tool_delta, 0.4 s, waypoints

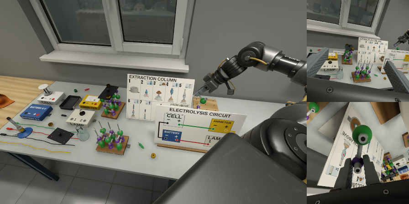R 240 471 561, -48 85 21, -52 -8 -85, 21. L -534 287 84, 43 7 90, 90 0 -43, 110. Base. Head -38 44. Camera 741, 0 69 72, 100 0 0

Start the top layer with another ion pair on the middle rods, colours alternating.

R403576515490480441494 L500500500 B500500500 E501500
